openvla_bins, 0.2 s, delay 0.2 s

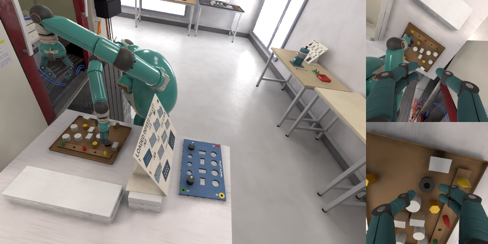R -462 95 1143, -15 73 67, 10 69 -72, 46, tips 0 -32 145, 12 31 147, -12 31 146. L -539 -206 831, -16 73 67, -92 13 -36, 35, tips 0 27 146, 12 -25 146, -12 -25 147. Base. Camera 969, 15 -73 -67

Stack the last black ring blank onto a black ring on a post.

127 135 134 128 128 128 70 128 130 128 128 126 128 128 128 128 128 128 128 128 128 128 70 128 128 128 128 128 128 128 128 128 128 128 128
